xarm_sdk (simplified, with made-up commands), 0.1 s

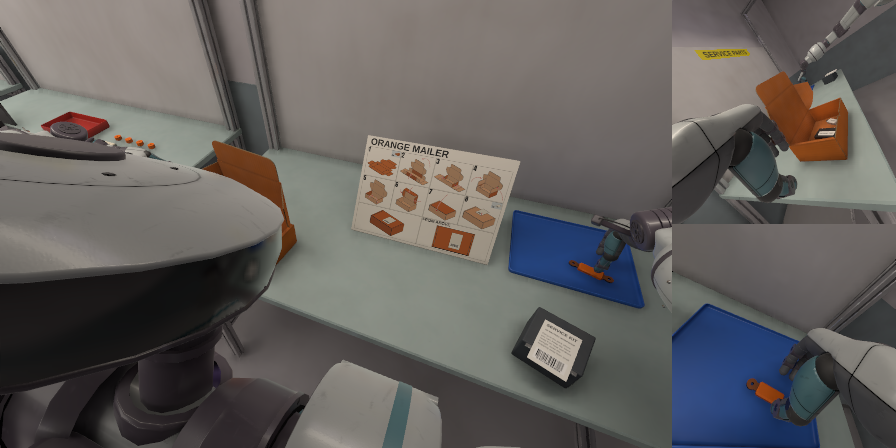R 838 -620 68, 0 0 -100, 95 -30 0, 45, tips 21 25 153, 30 90 155, 6 90 154. L 583 622 165, 18 -38 -91, -39 82 -42, 44, tips 21 -25 153, 30 -90 154, 6 -90 154. Base. Camera 66 -197 772, 64 29 -71, 38 -92 -3
right.set_servo_cartesian([837.6, -620.2, 68.4, -179.9, 0.0, 72.5])
right.set_gripper_position(322)
right.move_thumb(21.0, 25.0, 153.2)
right.move_index(29.8, 90.4, 154.5)
right.move_middle(5.7, 90.4, 154.3)
left.set_servo_cartesian([583.5, 621.9, 165.4, -155.4, -0.1, -154.7])
left.set_gripper_position(317)
left.move_thumb(21.0, -25.3, 152.7)
left.move_index(29.9, -90.3, 154.4)
left.move_middle(5.6, -89.9, 153.9)
base.move(0.0, 0.0, 0.0)

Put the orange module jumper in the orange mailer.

right.set_servo_cartesian([837.6, -620.2, 64.4, -179.9, 0.0, 72.5])
right.set_gripper_position(330)
right.move_thumb(21.1, 24.2, 152.9)
right.move_index(29.8, 90.7, 154.1)
right.move_middle(5.8, 91.7, 154.3)
left.set_gripper_position(316)
left.move_thumb(21.1, -25.2, 152.7)
base.move(0.0, -0.1, 0.0)
